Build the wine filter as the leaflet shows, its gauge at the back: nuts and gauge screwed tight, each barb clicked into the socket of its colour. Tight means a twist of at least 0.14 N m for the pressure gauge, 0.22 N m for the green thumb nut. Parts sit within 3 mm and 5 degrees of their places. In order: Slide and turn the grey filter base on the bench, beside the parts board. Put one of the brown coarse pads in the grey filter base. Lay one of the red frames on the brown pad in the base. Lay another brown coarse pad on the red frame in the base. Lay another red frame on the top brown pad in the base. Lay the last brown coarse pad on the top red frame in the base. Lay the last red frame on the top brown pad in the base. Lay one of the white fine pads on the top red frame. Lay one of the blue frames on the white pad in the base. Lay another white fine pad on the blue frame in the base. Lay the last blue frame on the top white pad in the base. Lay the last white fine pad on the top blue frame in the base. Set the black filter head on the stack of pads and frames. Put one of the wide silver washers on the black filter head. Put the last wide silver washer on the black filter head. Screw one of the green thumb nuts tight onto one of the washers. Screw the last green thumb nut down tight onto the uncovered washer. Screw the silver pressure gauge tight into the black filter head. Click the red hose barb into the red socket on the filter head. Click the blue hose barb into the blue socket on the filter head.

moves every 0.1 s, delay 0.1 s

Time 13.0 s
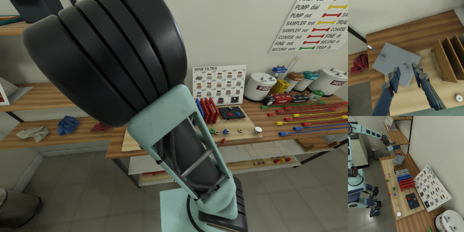C546 R451601384497587548599497511036e491505279

R470478521494496499500
R461496527492494498500
R459510529491494499500
R464525525492495500500
R472535519495495500500
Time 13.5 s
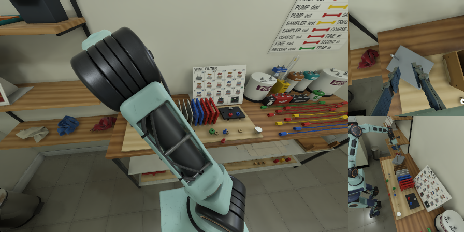C546 R432600396496594535598497520036e479519298

R481543513497496500500
R488544508
R493536505500499501500
R497523502
R499511501
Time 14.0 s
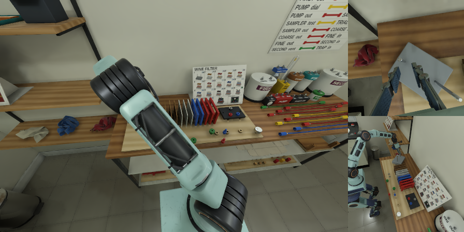C546 R426620401495595531597497524036e473530307

R499503500
hold
hold
R499503503
R498506506499500500500
R497510510
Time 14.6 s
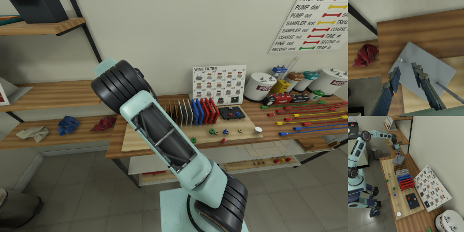C546 R425621402495595532597497524036e473532308

R497513513
R497514513
R497513511
R498509509
R498506506
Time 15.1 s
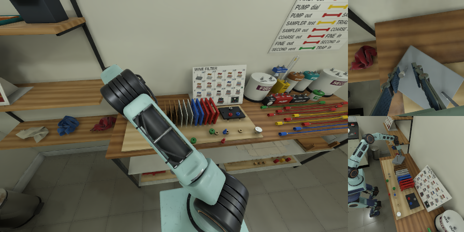C546 R424628408495595531597497524036e471540314

R499503503
hold
hold
R500500500500500500464
hold
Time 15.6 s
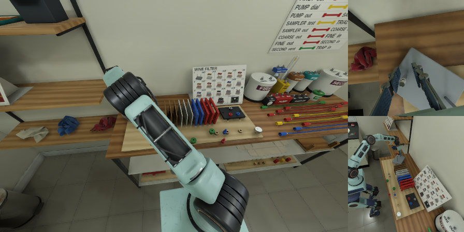C546 R423629409495595531597497524036e471541315

hold
hold
hold
hold
hold
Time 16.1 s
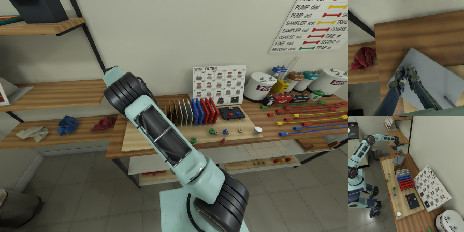C546 R423629409495595531597497524008e471541315

hold
hold
hold
R501498500501500501500
R501496499501500502500
R502493499501500503500
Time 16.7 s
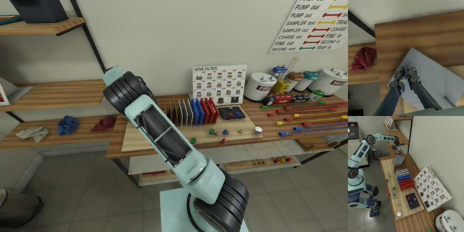C546 R423629409494595532597498524007e472539314

R503490498501500503500
R504486498502500503500
R504484497502499504500
R504484494501499504500
R503485490500498503500
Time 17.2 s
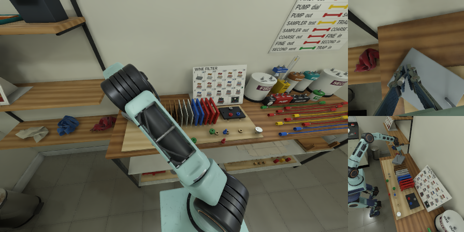C546 R425627408488593535597503525007e475533311

R502487485499497502500
R502489483499496501500
R502490482499496500500
R504490482499496500500e504487489
R505491482499496500500
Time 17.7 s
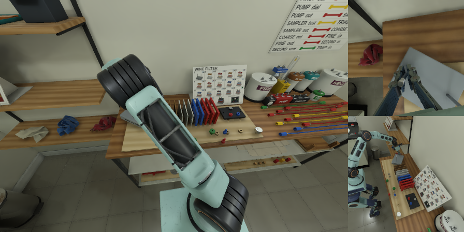C546 R424626400483593533595505532007e477527306

R506491483499496500500
R507492483499496499500
R508492484499496499500
R510492484499496499500
R511492485499496500500
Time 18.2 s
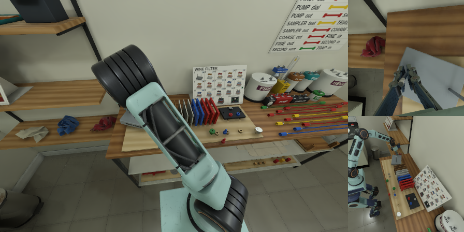C546 R425626392481593531592506539007e481521302

R512493485499496499500
R513493486499496498500
R514494486499496498500
R515494487499497498500
R516495488499497498500
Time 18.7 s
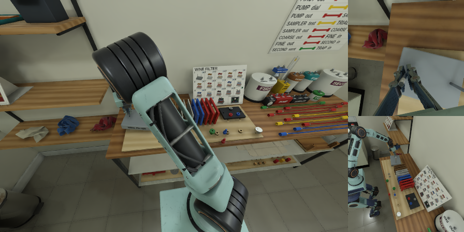C546 R428625384478593528588506546007e485516299

R515496488500496498500
R514495492500497498500
R513494495500498498500
R511494499
R509494502
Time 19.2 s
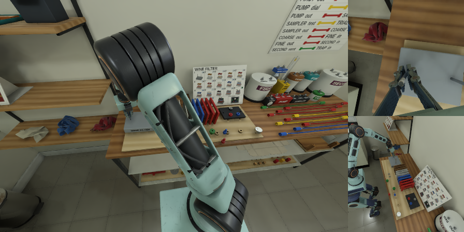C546 R431626378478594527586506551007e488513298

hold
hold
R508495503500501498500
R507496502
R505498502500500497500
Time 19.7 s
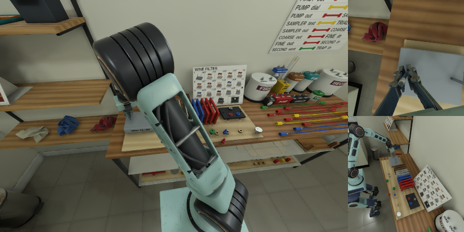C546 R430626378479594526586505551007e487514297

R504498502501500497500
R504498501
R503498501501500499500
R503498501500500498500
R502499501
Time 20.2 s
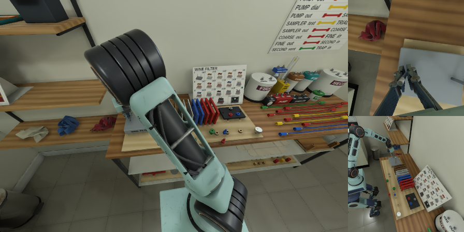C546 R429628378483595527586501551007e483516297

R501500500500500499500
R500501500501500499529
hold
hold
hold
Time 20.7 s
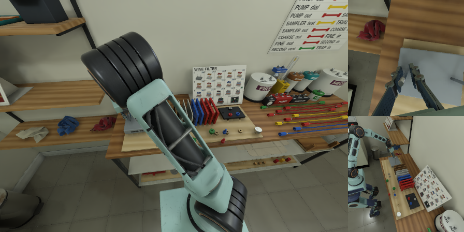C546 R429629378484595528586500551034e482516297

hold
hold
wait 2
R502498497
R504495494
R507492489
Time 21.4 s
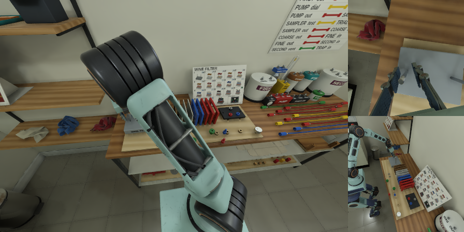C546 R429628377484595528586500551036e483515296

R509489485
R509483483
R509477483
R509470485
R508466487
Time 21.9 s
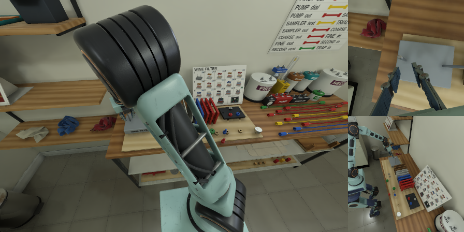C546 R434617368483594528586500551037e491507287

R506463491
R503464494
R501472497
R500483500
R500492501
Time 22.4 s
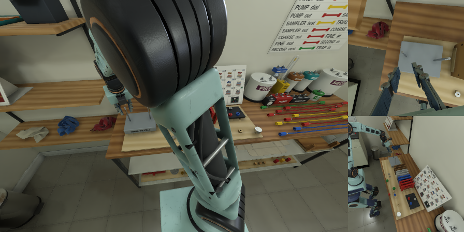C546 R436601365484595528586500551037e498502282

R500497501
hold
hold
hold
B500497500
B500492500
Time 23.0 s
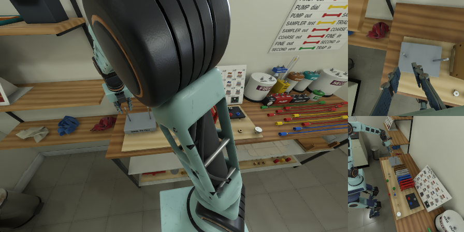C546 R436600366484595528586500551037e499502282

B499486500
B499480500
B499476500
B499472500
B499468500
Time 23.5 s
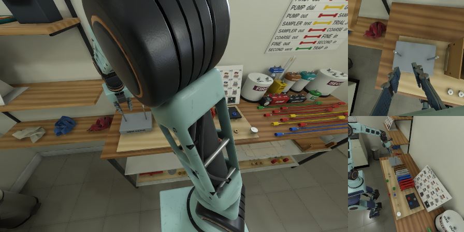C546 R436600366484595528586500551037e500502282

B499465500
B499465500
B499465500
B499465500
B499467500
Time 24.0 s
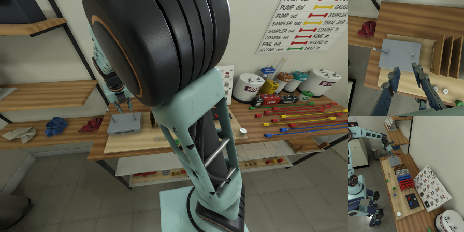C546 R436600366484595528586500551037e500502282

B499469500
B499472500
B499476500
B499482500
B499487500
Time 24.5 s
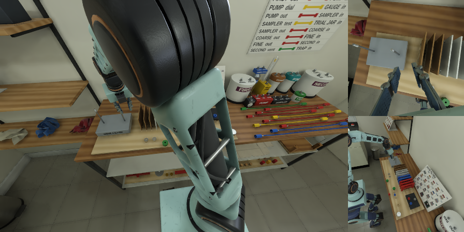C546 R436600366484595528586500551037e499502282

B500493500
hold
hold
hold
hold
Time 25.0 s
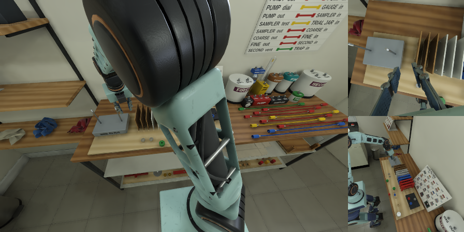C546 R436600366484595528586500551037e499502282

hold
hold
R501502505498503499480
R503504511495507498500
R505508521490513497500
R507512529487518496500
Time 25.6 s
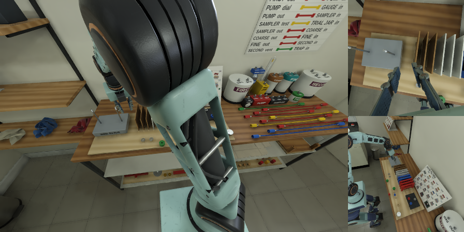C546 R437601369488596524589500545037e493506287

R507517533485520495500
R507518532486519495500
R506515523490515497500
R504510514494509498500
R502504506497504500500
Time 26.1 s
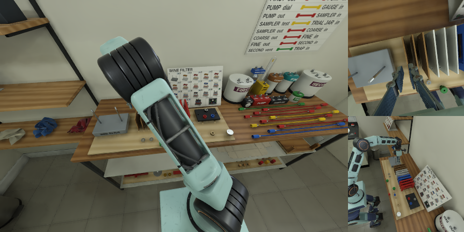C546 R441609383500600502599499514017e481523307

hold
R500500500
R499500500501500500500
hold
hold
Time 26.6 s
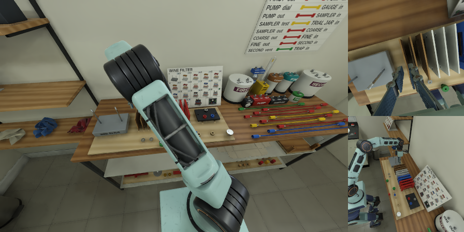C546 R441610385500600501599500511017e481524308

R500504500
R500509501
R500515501
R500520502
R500522502
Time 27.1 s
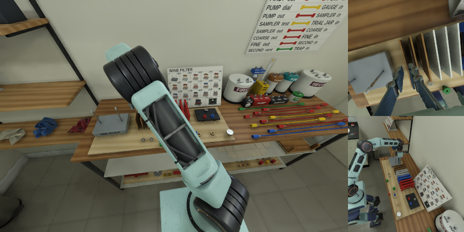C546 R441615385500600501599499512017e480525309

R501522502500501499500
R501517501
R500512501
hold
hold
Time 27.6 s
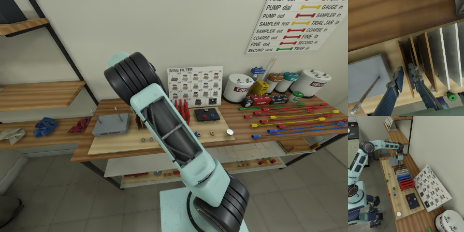C546 R441624386501600501599498511017e479528311

R500500500500500500483
R500500500
hold
hold
hold
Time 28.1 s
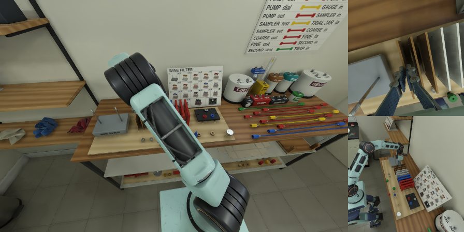C546 R441624386501600501599498511004e479528311

hold
hold
hold
hold
Re504498502
Re508497504
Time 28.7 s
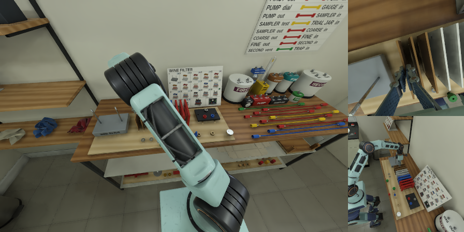C546 R441624386501600501599498511004e479528311

R500498500
R500492500e507496501
R499482500501499500500
R497469498504496498500
R492460495508493494500
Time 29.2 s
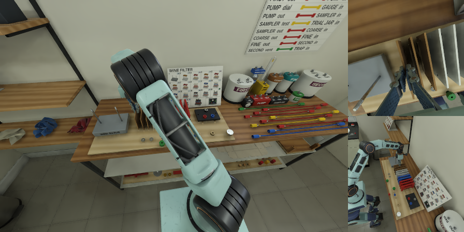C546 R441619386502600502599498512004e482524310

R486457491513488488500
R481458489518483484500
R478461487521481483500
R478467487523480482500
R478479487523480481500
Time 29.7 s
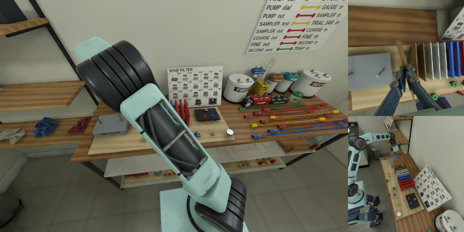C546 R432596380520592535589468533004e476518290

R477492487523480481500
R476502487523480482500
R476506486523479482500
R476507486523479482500
R476507487522479482500
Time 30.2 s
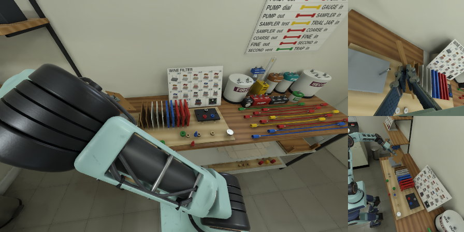C546 R419594373524558578555426539004e466522267

R477508487522480482500e478527454
R477509486522480482500
R476509485523479482500
R478511487522480483500
R481515489518484486500
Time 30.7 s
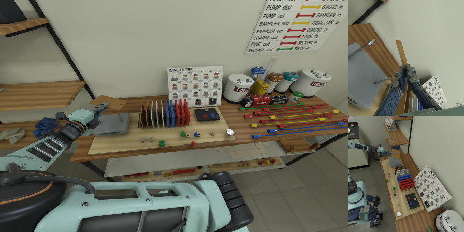C546 R406597366501515599514402515004e455540243

R486517491514488489500
R492514495508493494500
R497510499503497498500
hold
R500502500
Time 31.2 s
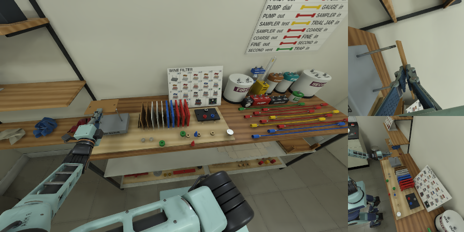C546 R400604362486498599500400498004e451554236

hold
hold
R499500499500499500500
R499500498
R499501498
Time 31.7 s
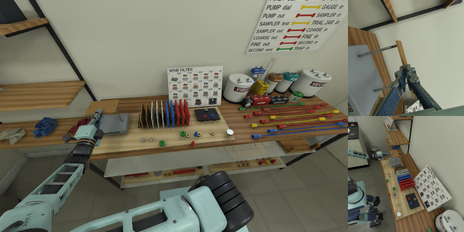C546 R400604362486499599500400499004e451553235

R500503499
R500506500
R500509501
R500513500
R500515500
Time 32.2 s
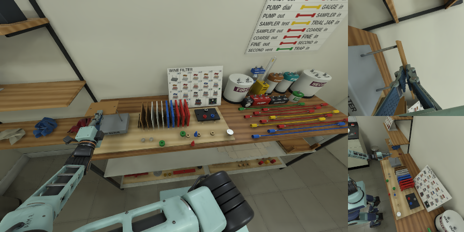C546 R400608362486498599500400498004e450556235

R500512500
R500509500500500501500
R501506500
hold
hold
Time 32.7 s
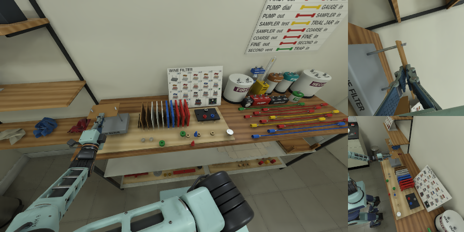C546 R399613362485497599500400497004e449560236

R500499500
hold
hold
R500504500
R500510500
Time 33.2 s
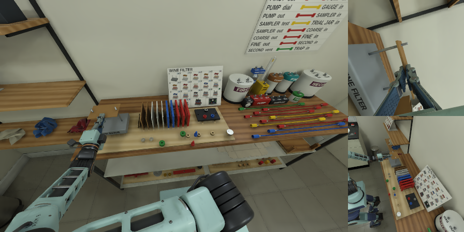C546 R399613362485498599501400499004e449560236

R500520500
R500527500
R500530501
R500529501
R500522500
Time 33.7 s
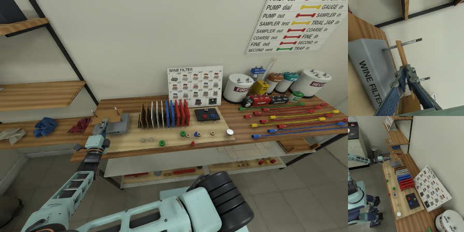C546 R399627362485498599501400498004e446571238

R500514500500500500514
R500507500500500500510
hold
hold
hold
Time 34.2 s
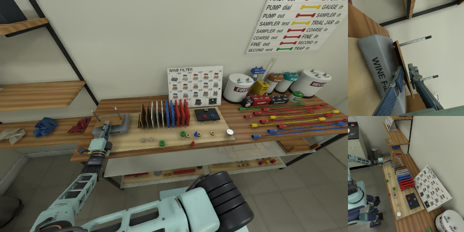C546 R399631362485498599501400498016e445574238

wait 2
R501500495
R502500490
R503500481
R505499475499500500504
R512494475497502502500e507475492
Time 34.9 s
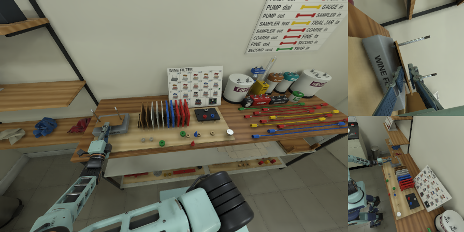C546 R401631356485498599501400499016e447571233

R521488483495505504500e508462500
R531482497491509507500e511453506
R540477509487512510500e514447513
R547475517485514512500
R550476520484515512500
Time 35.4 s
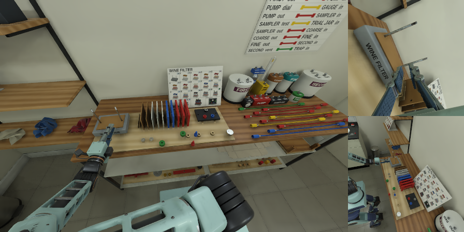C546 R417622353498514599514402514020e454545237

R550477520484516512500
R551476520484516513500
R551477520484515513500
R552480521483515513500
R551487521483516512500
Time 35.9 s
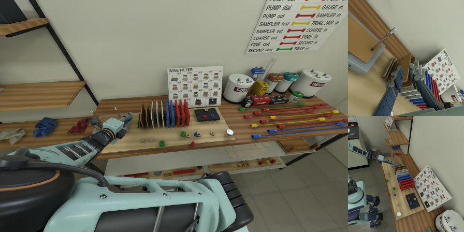C546 R444610364517545588543417534020e474515256

R552492521483516513500
R553495521483516513500
R555497521482516513500
R554499522482516514500
R554499522483516514500
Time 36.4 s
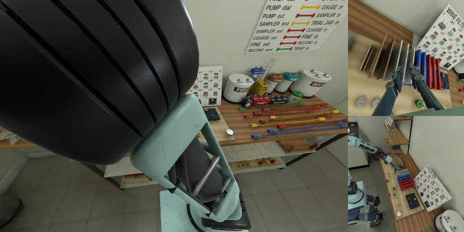C546 R474607376525576560572444540020e497502276

R554500521482516514500
R554501521482516514500
R554501522482516513500
R553502521483515513500
R551503520483515514500
